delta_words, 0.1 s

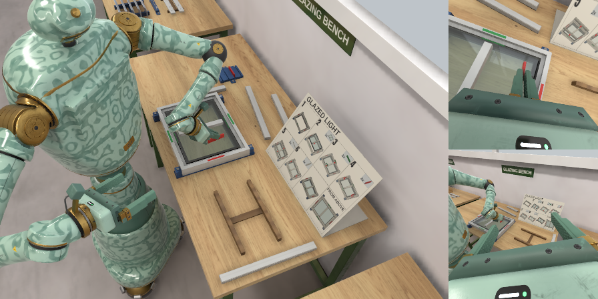R -209 707 485, 65 18 73, 75 -29 -60, 110. L -34 1051 964, 60 72 35, 49 1 -87, 5. Base. Camera 2017, 0 76 65, 100 0 0

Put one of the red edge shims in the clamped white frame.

R right 0 L left 9 down 10 near 40 cw 6 close 5 B500500500
